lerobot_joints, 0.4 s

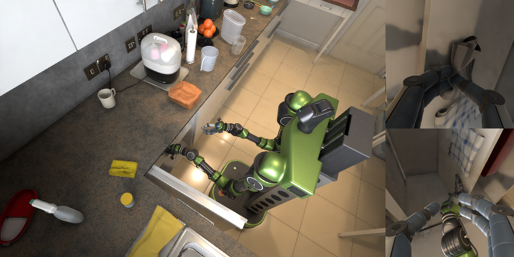R joints -14 -23 128 103 -18 82, 499 -41 720, 78 50 -37, -32 -20 -93, 28, tips 0 -23 145, 12 21 147, -12 22 146. L joints -9 2 96 134 23 46, 669 186 566, 67 8 -74, 74 10 67, 0, tips 0 8 144, 12 -3 147, -12 -3 146. Torso joints 306. Base. Camera 251 693 1903, 23 -49 -84, -84 -54 9
{"right_j1.pos": -13.9, "right_j2.pos": -23.3, "right_j3.pos": 128.0, "right_j4.pos": 103.4, "right_j5.pos": -18.0, "right_j6.pos": 81.9, "right_grip.pos": 22, "right_thumb_x.pos": 0.0, "right_thumb_y.pos": -23.0, "right_thumb_z.pos": 145.3, "right_index_x.pos": 11.5, "right_index_y.pos": 21.5, "right_index_z.pos": 146.5, "right_middle_x.pos": -11.5, "right_middle_y.pos": 21.8, "right_middle_z.pos": 146.4, "left_j1.pos": -8.8, "left_j2.pos": 1.6, "left_j3.pos": 96.4, "left_j4.pos": 134.2, "left_j5.pos": 22.6, "left_j6.pos": 45.9, "left_grip.pos": 0, "left_thumb_x.pos": 0.0, "left_thumb_y.pos": 8.4, "left_thumb_z.pos": 143.9, "left_index_x.pos": 11.5, "left_index_y.pos": -3.2, "left_index_z.pos": 146.6, "left_middle_x.pos": -11.5, "left_middle_y.pos": -3.4, "left_middle_z.pos": 145.9, "t1.pos": 305.7, "forward.pos": 0.0, "left.pos": 0.0, "turn_left.pos": 0.0}

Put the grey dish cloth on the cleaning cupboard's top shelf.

{"right_j1.pos": -13.9, "right_j2.pos": -23.3, "right_j3.pos": 128.0, "right_j4.pos": 103.4, "right_j5.pos": -18.0, "right_j6.pos": 81.9, "right_grip.pos": 22, "right_thumb_x.pos": 0.0, "right_thumb_y.pos": -23.3, "right_thumb_z.pos": 145.6, "right_index_x.pos": 11.5, "right_index_y.pos": 22.1, "right_index_z.pos": 146.4, "right_middle_x.pos": -11.5, "right_middle_y.pos": 22.1, "right_middle_z.pos": 146.6, "left_j1.pos": -10.4, "left_j2.pos": -3.7, "left_j3.pos": 97.9, "left_j4.pos": 109.1, "left_j5.pos": 19.0, "left_j6.pos": 70.8, "left_grip.pos": 0, "left_thumb_x.pos": 0.0, "left_thumb_y.pos": -16.8, "left_thumb_z.pos": 129.1, "left_index_x.pos": 11.5, "left_index_y.pos": 19.5, "left_index_z.pos": 133.1, "left_middle_x.pos": -11.5, "left_middle_y.pos": 17.4, "left_middle_z.pos": 133.8, "t1.pos": 305.7, "forward.pos": -0.1, "left.pos": 0.0, "turn_left.pos": 0.0}
